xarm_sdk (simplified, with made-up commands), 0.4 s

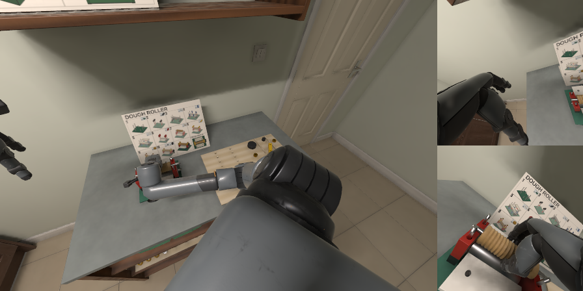R 590 -198 100, 18 -10 -98, 83 -51 20, 37, tips 16 20 123, 26 74 125, 6 74 124, -14 43 56. L 604 58 430, 0 0 -100, -100 0 0, 96, tips 17 13 122, 29 -106 123, 6 -107 125, -18 -107 121. Base. Head -53 47. Camera 99 -64 711, 41 -54 -73, -80 -61 0
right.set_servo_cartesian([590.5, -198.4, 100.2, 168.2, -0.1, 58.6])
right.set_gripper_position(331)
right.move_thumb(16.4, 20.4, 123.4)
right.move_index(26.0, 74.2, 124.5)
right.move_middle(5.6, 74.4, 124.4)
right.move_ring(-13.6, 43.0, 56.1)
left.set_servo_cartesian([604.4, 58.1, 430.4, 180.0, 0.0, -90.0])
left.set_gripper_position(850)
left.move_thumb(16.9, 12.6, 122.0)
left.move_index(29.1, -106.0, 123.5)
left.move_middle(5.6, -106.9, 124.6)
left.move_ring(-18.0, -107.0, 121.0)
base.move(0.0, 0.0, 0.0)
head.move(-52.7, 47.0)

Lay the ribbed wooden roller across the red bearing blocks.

right.set_servo_cartesian([590.3, -198.4, 99.1, 168.3, -0.1, 58.6])
right.set_gripper_position(377)
right.move_thumb(16.6, 17.6, 123.5)
right.move_index(26.1, 77.5, 124.7)
right.move_middle(5.6, 77.6, 124.7)
right.move_ring(-13.4, 43.1, 56.2)
left.set_servo_cartesian([604.3, 58.2, 430.5, 180.0, 0.0, -90.0])
